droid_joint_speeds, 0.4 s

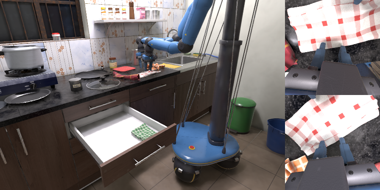R joints -1 20 76 10 -102 -122, 531 -171 858, -12 17 -98, 83 56 0, 35. L joints -35 14 85 4 -88 -21, 468 -72 858, 12 -16 -98, -83 -56 0, 35. Torso joints 747. Base. Camera 215 1294 1182, 20 -91 -37, -98 -21 -4

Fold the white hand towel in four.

[-0.13, 0.04, -0.14, -0.06, 0.04, -0.47, 0.63, -0.14, 0.01, -0.08, -0.13, 0.09, 0.70, 0.63, 0.000, 0.000, 0.000, 0.000]
